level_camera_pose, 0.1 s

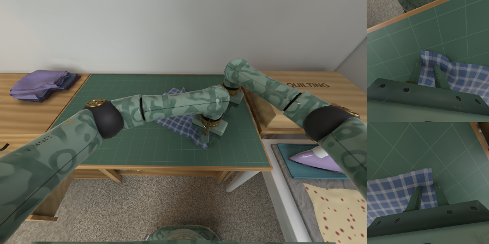R 181 470 434, -1 100 1, 86 1 -52, 32. L 88 470 287, 1 100 1, -85 0 52, 32. Base. Head 0 52. Camera 1283, 0 78 62, 100 0 0
R545617359499600501586501448032 L522617322501600501415500552032 B500500500 E500500

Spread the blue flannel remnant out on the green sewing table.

R545618358500600501586500448022 L522618322501600501415500552022
